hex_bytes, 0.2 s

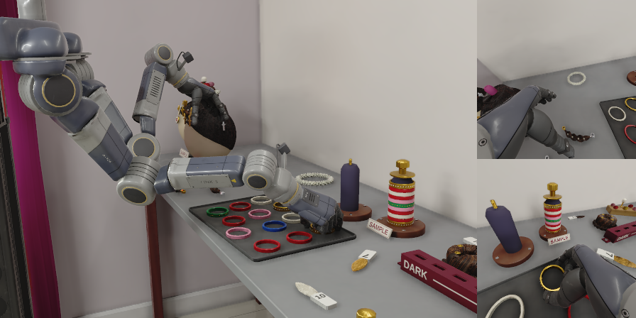R 188 431 1153, 19 82 54, 95 0 -32, 38, tips 16 10 125, 15 82 126, 6 44 69, -10 41 61, -21 40 55. L -94 227 1547, 23 94 -26, -75 0 -66, 96, tips 15 12 123, 21 -106 124, 4 -106 125, -13 -107 122, -28 -104 102. Base. Camera 1209, -1 22 97, 100 3 0

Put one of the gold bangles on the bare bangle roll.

8398027AB800800800C4E800800800800800800800800800800800800800800800800800800800800800000800800800800800800800800800800800800800800800800800800
